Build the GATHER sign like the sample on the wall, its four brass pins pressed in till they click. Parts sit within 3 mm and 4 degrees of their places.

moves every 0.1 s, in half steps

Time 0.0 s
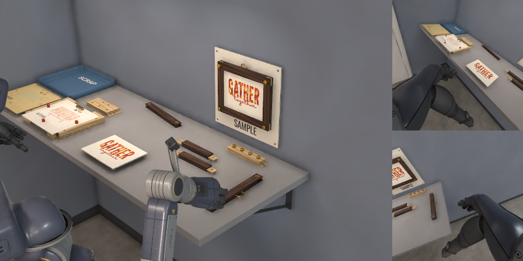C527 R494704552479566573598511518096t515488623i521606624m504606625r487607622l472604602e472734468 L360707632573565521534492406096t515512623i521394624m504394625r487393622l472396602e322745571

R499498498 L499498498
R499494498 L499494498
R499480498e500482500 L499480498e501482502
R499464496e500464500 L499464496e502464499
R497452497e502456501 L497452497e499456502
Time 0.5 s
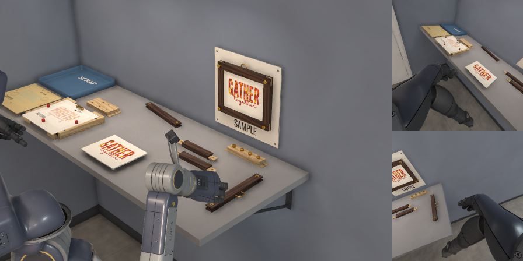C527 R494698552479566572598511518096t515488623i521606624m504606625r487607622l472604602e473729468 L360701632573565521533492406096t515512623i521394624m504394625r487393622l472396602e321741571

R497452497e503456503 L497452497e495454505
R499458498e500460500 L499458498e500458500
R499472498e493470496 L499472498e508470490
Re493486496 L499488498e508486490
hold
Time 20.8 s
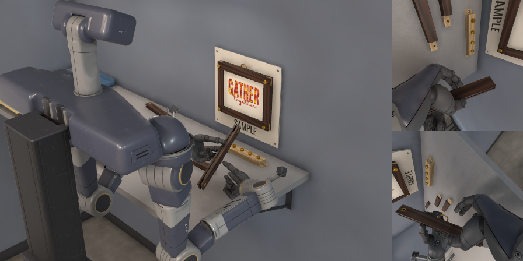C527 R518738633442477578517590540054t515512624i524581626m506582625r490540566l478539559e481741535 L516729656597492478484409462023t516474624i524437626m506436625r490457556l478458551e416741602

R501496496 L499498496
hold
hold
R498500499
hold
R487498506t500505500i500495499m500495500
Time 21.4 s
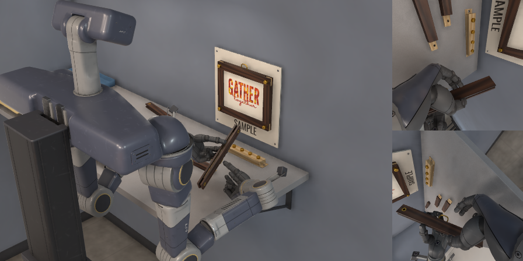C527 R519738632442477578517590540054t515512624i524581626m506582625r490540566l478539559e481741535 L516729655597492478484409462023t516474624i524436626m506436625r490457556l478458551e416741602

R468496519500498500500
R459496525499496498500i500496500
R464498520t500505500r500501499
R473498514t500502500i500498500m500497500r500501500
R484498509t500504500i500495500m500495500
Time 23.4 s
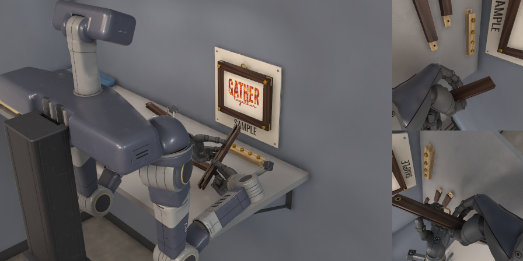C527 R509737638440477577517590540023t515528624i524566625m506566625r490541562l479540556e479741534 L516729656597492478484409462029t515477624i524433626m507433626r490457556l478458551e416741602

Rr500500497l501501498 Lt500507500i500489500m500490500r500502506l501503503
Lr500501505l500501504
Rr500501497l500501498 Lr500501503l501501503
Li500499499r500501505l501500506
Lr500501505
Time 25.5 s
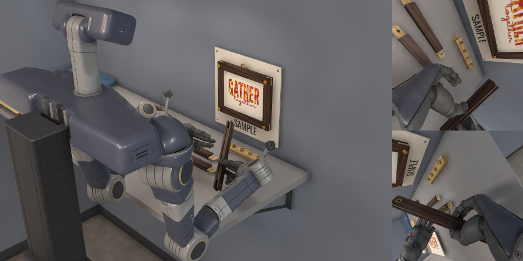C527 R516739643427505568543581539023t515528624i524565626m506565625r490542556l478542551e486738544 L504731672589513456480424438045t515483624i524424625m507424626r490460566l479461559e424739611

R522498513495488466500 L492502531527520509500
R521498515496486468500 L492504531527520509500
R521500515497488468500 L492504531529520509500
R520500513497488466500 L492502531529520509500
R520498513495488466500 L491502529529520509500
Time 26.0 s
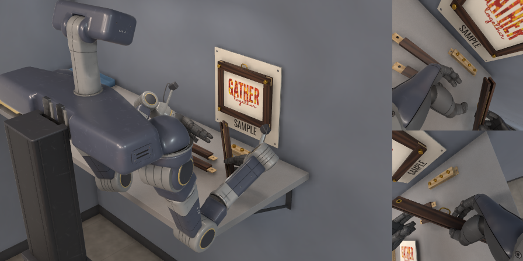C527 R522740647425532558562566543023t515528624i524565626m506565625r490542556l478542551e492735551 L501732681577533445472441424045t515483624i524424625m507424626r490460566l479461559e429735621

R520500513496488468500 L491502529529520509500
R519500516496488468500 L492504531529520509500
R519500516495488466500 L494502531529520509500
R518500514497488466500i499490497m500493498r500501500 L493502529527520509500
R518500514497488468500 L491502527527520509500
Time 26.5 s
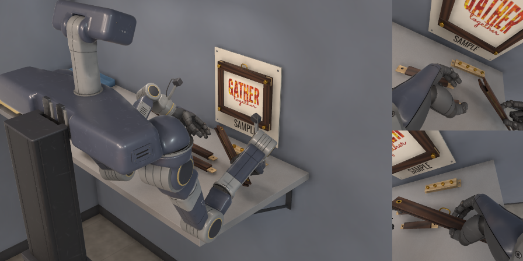C527 R528742651432555548573548548023t515528624i524565626m506565625r490542556l478542551e497731556 L499735689563553443461458418045t515483624i524424625m507424626r490460566l479461559e431731630

R520498513496488468500 L491502527529520507500
R520500511496488468500 L493504527529520507500
R518500514497488468500 L493504527529520509500
R516500514497488468500 L493502529529520509500
R516502512495488466500 L493502529529520509500
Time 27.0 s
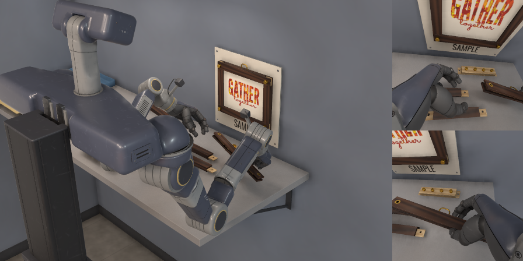C527 R534744656449578537579524557023t515528624i524565625m506565625r490543556l478542551e500729559 L496737698545574450446479419045t515483624i524424625m507424626r490460566l479461559e431727637

R513502511495488466500 L493502527529520509500
R511504510496488468500 L492504525529518507500
R511506510497488468500 L493504520529520507500
R510506508497488468500 L494506518527520509500
R510516508497490474500 L496506518527518509500
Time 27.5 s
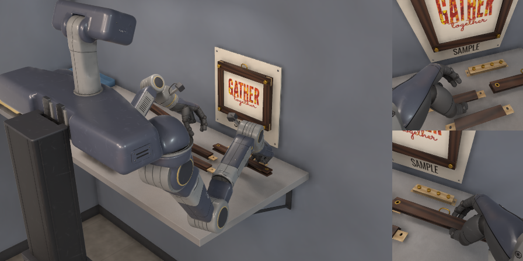C527 R539746659472591529575502566023t515528624i524565625m506565625r490543556l478542551e501728560 L494739706530589465432495427045t515483624i524424625m507424626r490460566l479461559e430724641

R515534508498494484500 L494510518525516508500
R514550507 L494526518518512504500
R507558502 L495546512
R499546498 L497544503
R497520497 L498520501500500500500
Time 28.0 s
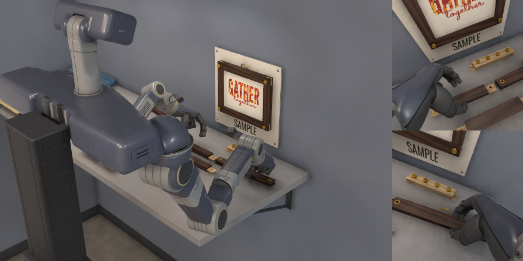C527 R541759660476593528574499567023t515528624i524565625m506566625r490543556l478542551e500729559 L493748710526593472426500432045t515483624i524424625m507424626r490460566l479461559e428725641

R499502496 L499502498
hold
hold
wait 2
R501496498 L501498496
hold
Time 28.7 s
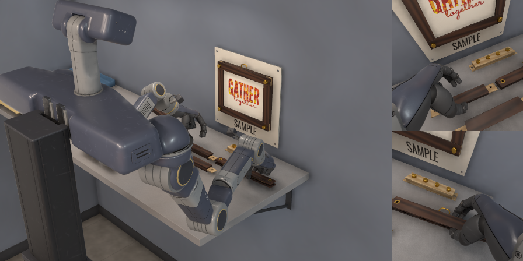C527 R541759660476593528574499567023t515528624i524565625m506566625r490543556l478542551e500729559 L493748710526593472426500432045t515483624i524424625m507424626r490460566l479461559e428725641

hold
hold
R498502499500504500500
R498504501500506500500
R498504499
R499504498
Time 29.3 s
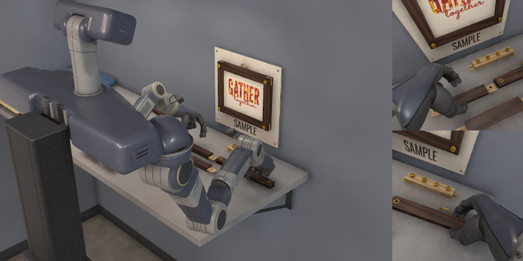C527 R541760661476593529576499565023t515528624i524565625m506566625r490543556l478542551e500729559 L493748710526593472426500432045t515483624i524424625m507424626r490460566l479461559e428725641

hold
hold
Rt502512497i498493498m500495499
Rt501504499i499498499m500498499
R499500496500500500500t500499500i500501500m500501500
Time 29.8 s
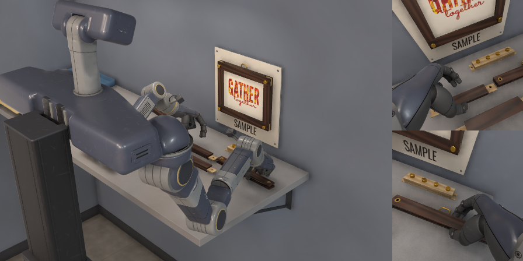C527 R541760661477593529576499565024t515526624i524565625m507565625r490543556l478542551e500729559 L493748710526593472426500432045t515483624i524424625m507424626r490460566l479461559e428725641

Rt500498500i501502500m500502500
Rt500497500i501503500m500504500
Rt500497500i500504500m500505500
Rt500492500i500509500m500511501r500499502l501498502
Rt500494500m499512501r500498506l501497503
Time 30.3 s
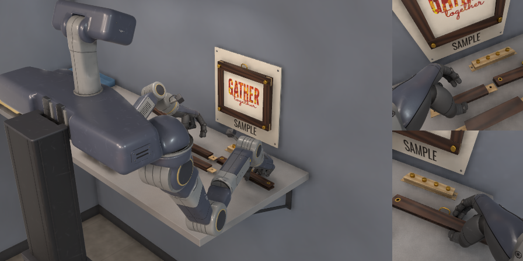C527 R541760661477593529576499565037t515520624i524572625m507572625r490542557l479541552e500729559 L493748710526593472426500432045t515483624i524424625m507424626r490460566l479461559e428725641

Rm499511501r500499504l500498505
Rm499508501r500499503
Ri499501500r500500502l500500502
Rl501500502
Rm500502501r500500502
Rm500501501r500500502l500500502
R501496498r500500502l500500502 L501502498
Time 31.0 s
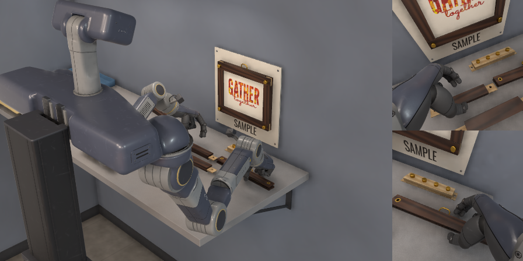C527 R541760661477593529576499565045t515517624i523576625m506579625r490541563l479539558e500729559 L493748710526593472426500432045t515483624i524424625m507424626r490460566l479461559e428725641

R501468496m500500501r500500502 L501522498
R502438491m500499500r500500502 L501544498
R507428471505500497500m500497499 L499544498
R513434447509500494500m500497499 L499534498t500496500i500504500m500505500
R519448423512498491500 L499520496t500495500
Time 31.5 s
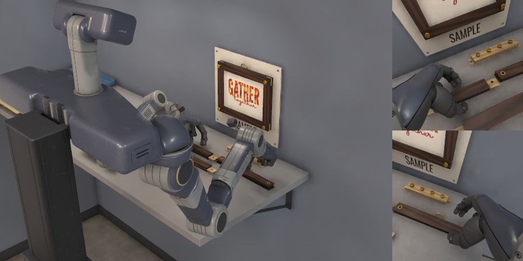C527 R543746655479592532576495565045t515517624i523576625m506578625r490541566l478539559e500730556 L493758710526593472426500432043t515483625i524424625m507424626r490460566l479461559e427726640

R525458408514498490500 L499512496t500495500i500504500m500506500
R525464402516498490500 Lt500495500i500504500m500506500
R527468400515496488500 Lt500496500i500504500m500506500
R527472402515496488500 Lt500495500i500504500m500506500
R527472402516498490500 Lt500495500i500504500m500506500
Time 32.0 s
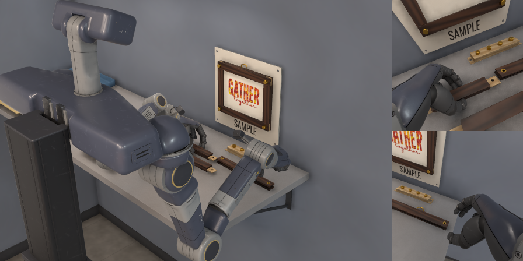C527 R551736629489589545573477564044t515517624i523576625m506577625r490541566l478539559e494739539 L493760710526593472426500432028t515476625i524431625m507434626r490460566l479461559e427726639

R527476400516498490500 Lt500495500i500504501m500506500
R527480400516496490500 Lt500500499i500504500m500501499
R527482400515496488500 Li500505500
R527486400515496488500 Lt500497500i500502500m500503499
R528490397516496490500 Lt501491499i500502500m500505499
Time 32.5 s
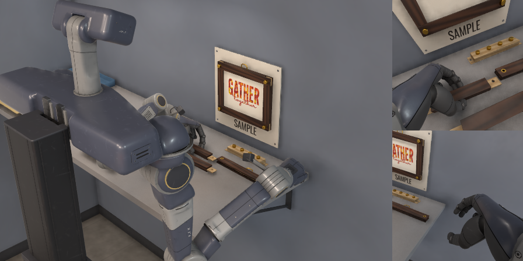C527 R559730602497581558568459561044t515517624i523576625m506577625r490541566l478539559e485742528 L493760710526593472426500432026t515476624i524436626m507435625r490460566l479461559e427726639

R528492397516496490500 Lt501485497i499504498m499507498r500500498l500500498
R526494398515496488500 Lt501483496i499506498m499508497r500500497
R527498400515496488500 Ll501500497
R529500399518496489500 Li499507498m500509497r500500497
R526500406516496490500 Lr500500497l501499498
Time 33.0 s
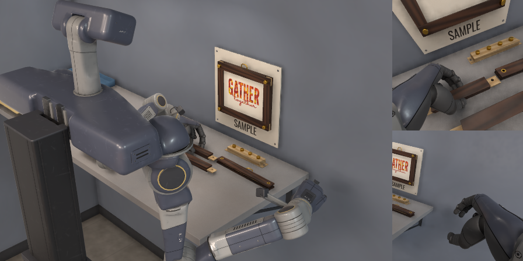C527 R567729574504571570560442555044t515517624i523576625m506577625r490541566l478539559e483742526 L493760710526593472426500432023t515474625i524435625m506436626r490460562l479460556e427726639

R515500442509496494500 Ll500500498
R503498481 Lr500500497l500500498
R498498499500500500500
Lm499508497r500499497l500499498
hold
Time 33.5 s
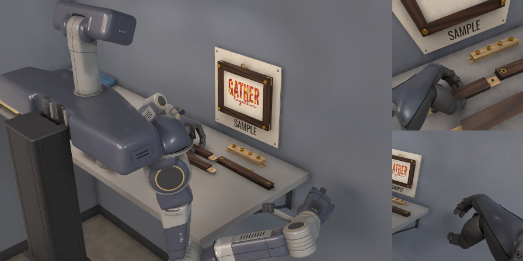C527 R570728567505568573557438554044t515517624i523576625m506577625r490541566l478539559e486742526 L494760710526593472426500432023t515474625i524435625m507436626r490460559l479460554e427726639

hold
R500502500 Lr500499499l500499498
R498502501 L498498499
hold
Lr499499499
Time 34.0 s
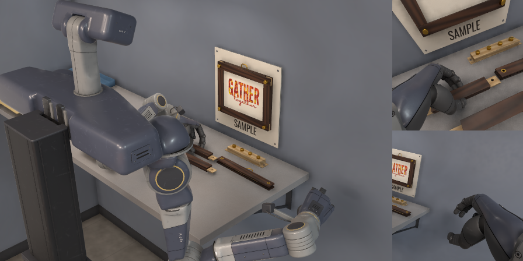C527 R569729567505568573558438554044t515517624i523576625m506577625r490541566l478539559e486742526 L493760710526593472426500432023t515474625i524435625m506436626r490459557l478458551e427726639

hold
hold
L499466496
L500436494500498500500
L507436480500492500500
L512452461500484500500
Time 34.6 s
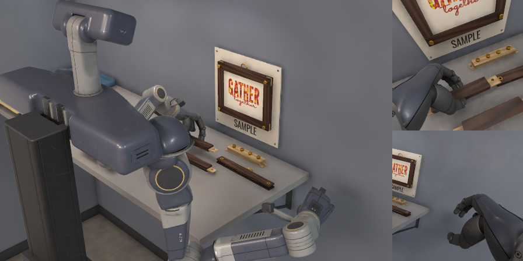C527 R569729567505568573558438554044t515517624i523576625m506577625r490541566l478539559e486742526 L494750708526593473428500430023t515474625i524435625m506436626r490458556l478458551e428726639

L517466448500476500500
L521476440500470500500
L524484434500466500500
L525488431500464500500
L527490431498464501500
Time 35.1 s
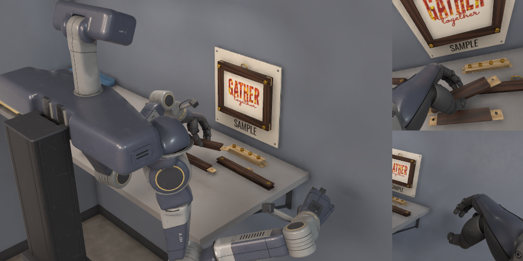C527 R569729567505568573558438554044t515517624i523576625m506577625r490541566l478539559e486742526 L501744692533593483452501412023t515474625i524435625m506436626r490458556l478458551e427734625

L527490431498466499500
L525492431499466498500
L525494431500466500500
L527496431500464500500
L527498431500464500500
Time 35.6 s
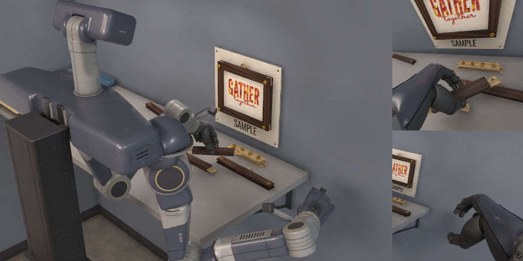C527 R569729567505568573558438554044t515517624i523576625m506577625r490541566l478539559e486742526 L509742674537593495484501401023t515474625i524435625m506436626r490458556l478458551e428737615

L525500431498466501500
L525500431498466499500
L527502431499464498500
L527506431500464500500
L525508431500466500500
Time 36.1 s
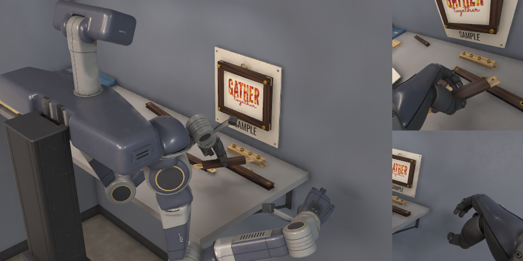C527 R570729567505568573558438554044t515517624i523576625m506577625r490541566l478539559e486742526 L517743655537593507517501402023t515474625i524435625m506436626r490458556l478458551e435735610

L525508433500466500500
L527510433498466501500
L527510431498466501500
L525512433500464500500
L525514437499464498500
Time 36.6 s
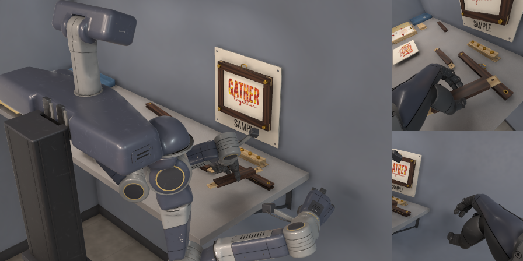C527 R570729567505568573558438554044t515517624i523576625m506577625r490541566l478539559e486742526 L524746636532593519549501413023t515474625i524435625m506436626r490458556l478458551e449728603

L521516447498468499500
L517522454498474501500
L510536468500486500500
L504546482499496498500
L498532494
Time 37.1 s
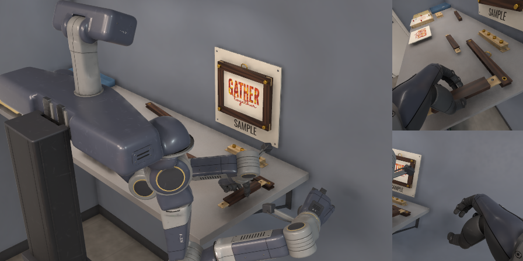C527 R570729567505568573558438554044t515517624i523576625m506577625r490541566l478539559e485742526 L529755625528592525565501424023t515474625i524435625m506436626r490458556l478458551e456722596

L498510499t500485496m500508497r500499499
hold
hold
hold
hold
L496498501
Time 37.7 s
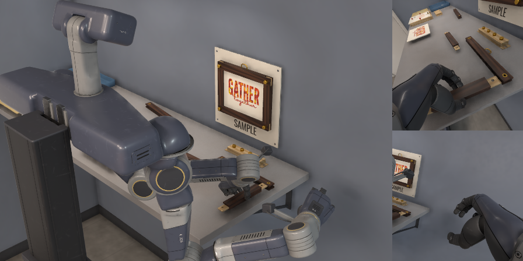C527 R570729567505568573558438554044t515517624i523576625m506577625r490541566l478539559e486742526 L529756625529593525565500424023t514474625i524436625m506436626r490457556l478458551e456722596

L495498503
hold
hold
hold
L498508499500498500500
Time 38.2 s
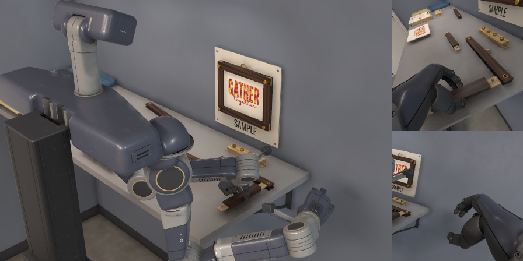C527 R570729567505568573558438554044t515517624i523576625m506577625r490541566l478539559e486742526 L529756626529593525565500424023t514474625i524436625m506436626r490457556l478458551e455723597

L498516501500496500500
L498516501
L498512501
L503506503
L506500509
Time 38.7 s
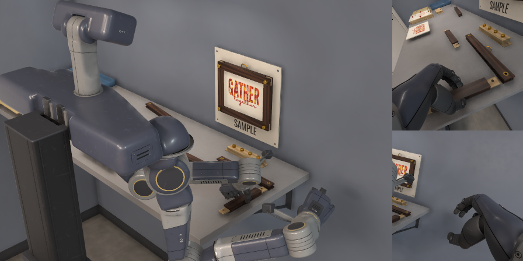C527 R570729567505568573558438554044t515517624i523576625m506577625r490541566l478539559e486742526 L530760626528593525566500425023t514474625i524436625m506436626r490457556l478458551e456722596

L509500512
L512498513
L514498515
L512500515
L512498513
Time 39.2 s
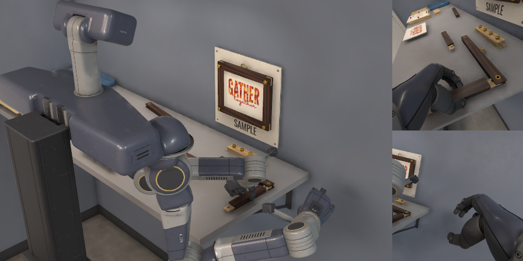C527 R570729567505568573558438554044t515517624i523576625m506577625r490541566l478539559e486742526 L534760630528593525566500425023t514474625i524436625m506436626r490457556l478458551e460719598

L509498512
L507498511
L506500507
hold
L498498501
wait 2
Lt501492498i500503499m500504498
Lt501500500i500501500m500501500
Lt500501500i500498500m500499500
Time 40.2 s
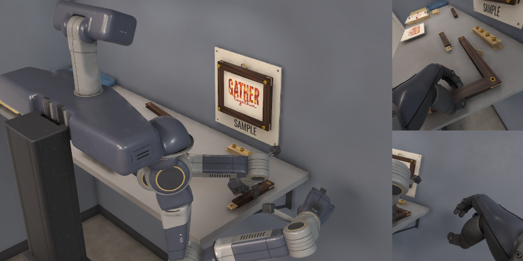C527 R570729567505568573558438554044t515517624i523576625m506577625r490541566l478539559e486742526 L536760632528593525566500425025t515475625i524435625m507436626r490457556l478458551e462716598

Lt500502500i500497500m500497500
Lt500503500i500496500m500496500
L496498501t500507499i500492500m500489499r500501502l500501501
Li500491500m500489499r500503503l501503503
Lt500505500m500492499r500502506l501502505
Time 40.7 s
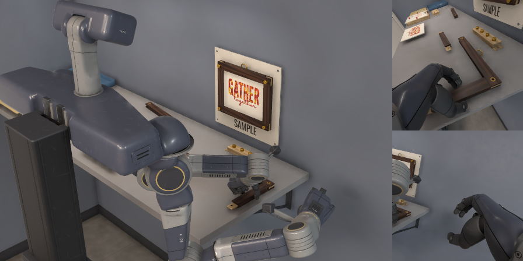C527 R570729567505568573558438554044t515517624i523576625m506577625r490541566l478539559e486742526 L536760632528593525566500425042t515482624i524426625m507424625r490459558l478460553e462716598

Lr500501504
Lr500500503l500500503
Lr500500502l500499503
Lt500499500m500501500r500500502
Lr500500502l500500502
Lr500500502
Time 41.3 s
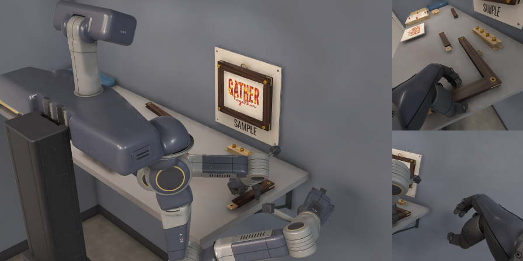C527 R570729567505568573558438554044t515517624i523576625m506577625r490541566l478539559e486742526 L536760632528593525566500425044t515483625i524424625m507424625r490460564l478460558e462716598

L498482499r500500502l500500501
L496452499r500500502l501500501
L493434504502504499500
L488438507505512503500
L480454512507518504500
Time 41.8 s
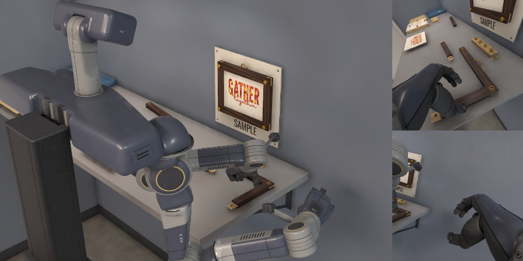C527 R570729567505568573558438554044t515517624i523576625m506577625r490541566l478539559e486742526 L535746633529592526561503421044t515483625i524424625m507424625r490460566l479461559e461717599

L476468517511526503500
L472476518512530505500
L470480518514530505500
L472482518513530503500
L472482518513530503500
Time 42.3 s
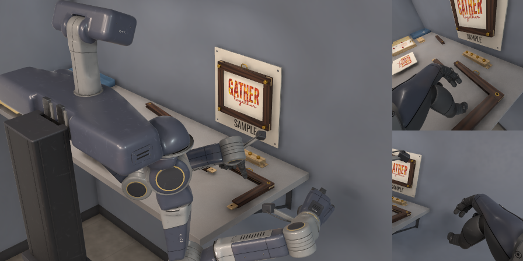C527 R570729567504568573558438554044t515517624i523576625m506577625r490541566l478539559e486742526 L528740638533590527536515408044t515483625i524424625m507424625r490460566l479461559e450727604

L472484518513530503500
L472486518515530500500
L470488518514530498500
L469490517512530499500
L470490518514530498500
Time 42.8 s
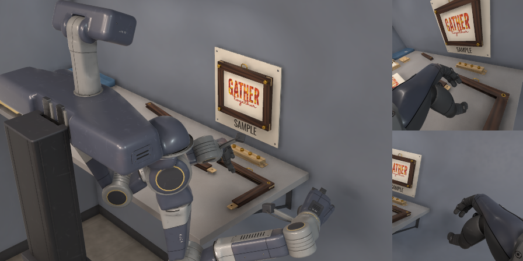C527 R570729567504568573558438554044t515517624i523576625m506577625r490541566l478539559e486742526 L521737643541587528508527404044t515483625i524424625m507424625r490460566l479461559e434736607

L472492518514530498500
L477494514510522497500
L488496507504510499500
L496498501502502499500
hold
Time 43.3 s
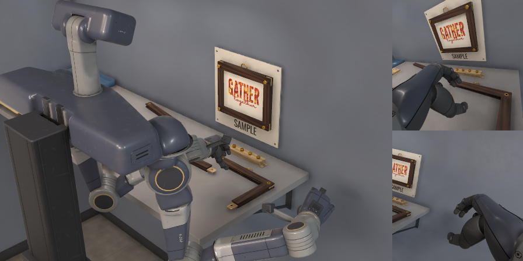C527 R570729567505568573558438554044t515517624i523576625m506577625r490541566l478539559e486742526 L517736646545585528495533406044t515483625i524424625m507424625r490460566l479461559e423740607

hold
hold
hold
B498506500
B495516500
B492527500
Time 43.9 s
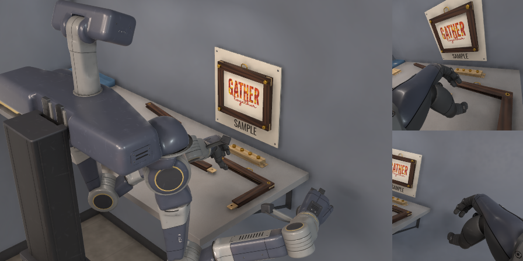C527 R568729568504568573558439553044t515517624i523576625m506577625r490541566l478539559e483742528 L516736646545585528495533406044t515483625i524424625m507424625r490460566l479461559e421740608

B489536500
B487545500
B485552499
B483557499
B482560500
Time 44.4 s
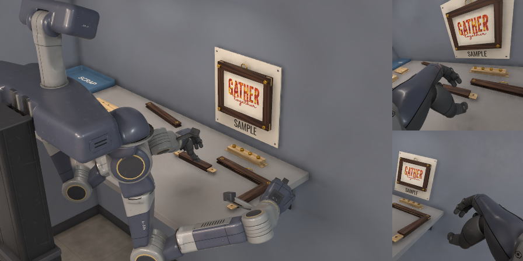C527 R543729582505568573558438554044t515517624i523576625m506577625r490541566l478539559e459742541 L491736661545585528496533406044t515483625i524424625m507424625r490460566l479461559e397740622

B482561500
B482560499
B482557499
B484552500
B486546500
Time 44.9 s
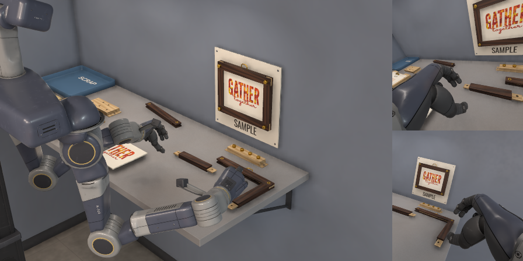C527 R514729599505568573558438554044t515517624i523576625m506577625r490541566l478539559e430742558 L462736677545585527495533406044t515483625i524424625m507424625r490460566l479461559e368740639

B489538500
B492529500
B495518500
B498507500
hold
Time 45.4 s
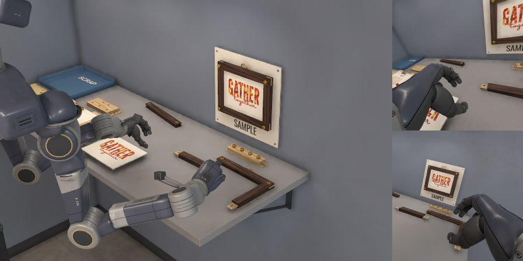C527 R501728607505568573558438554044t515517624i523576625m506577625r490541566l478539559e418742566 L449736685546585527496533406044t515483625i524424625m507424625r490460566l479461559e356739646

R504502493
hold
hold
hold
R487498545500502494500 L477492514504512499500
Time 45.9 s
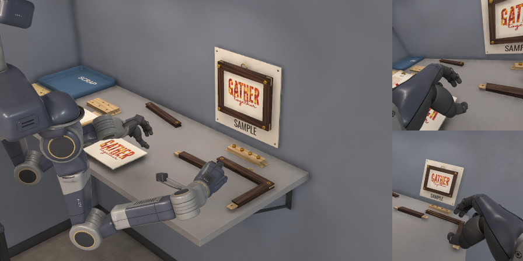C527 R502729606505568573558438554044t515517624i523576625m506577625r490541566l478539559e418742565 L450736684545585528495533406044t515483625i524424625m507424625r490460566l479461559e356740646

R484502587501502487500 L464486526510524497500
R480504603501502487500 L455486533511530495500
R479504601501502489500 L455488533511530493500
R481506600499502496500 L456490530511528493500
R485510599497502503500 L456494530511528493500
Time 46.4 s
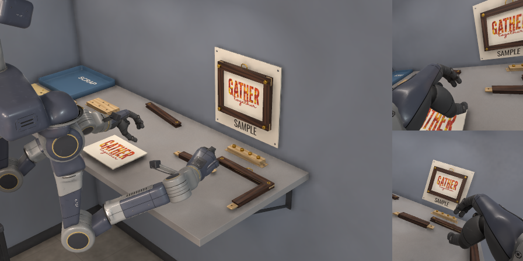C527 R498730632511567573553434553044t515517624i523576625m506577625r490541566l478539559e411742564 L440732692555580522473542413044t515483625i524424625m507424625r490460566l479461559e338742640

R485514597494502508500 L458498530511528493500
R484518595490502511500 L458498530511528493500
R488518592485502514500 L458500530511528493500
R488518586480502520500 L460502527510526491500
R489522584479502522500 L474500517507516494500
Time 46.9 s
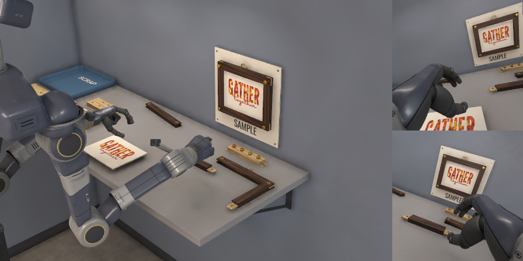C527 R494736658503577564562448559044t515517624i523576625m506577625r490541566l478539559e419741569 L429732701565575514455552428044t515483625i524424625m507424625r490460566l479461559e328741630

R489526584477502523500
R491524575475500521500 L499500498500502500500
R493520566474500519500
R493520560472500520500
R491522558472500520500
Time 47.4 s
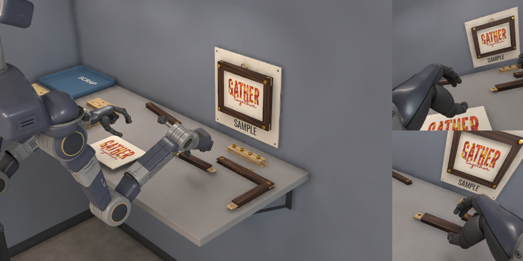C527 R491743678486589543570478568044t515517624i523576625m506577625r490541566l478539559e432735585 L428732702566574513454554429044t515483625i524424625m507424625r490460566l479461559e328741630

R491522560474500517500
R493522560474500517500
R496514538483500513500
R497504511
R498498499500502500500
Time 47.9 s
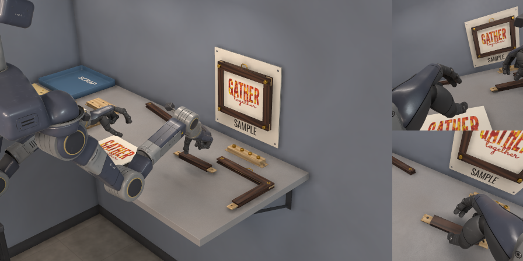C527 R490749690474593526571500570044t515517624i523576625m506577625r490541566l478539559e440726597 L428733702566574513454553429044t515483625i524424625m507424625r490460566l479461559e328741630

hold
R499498496
hold
hold
L499500498
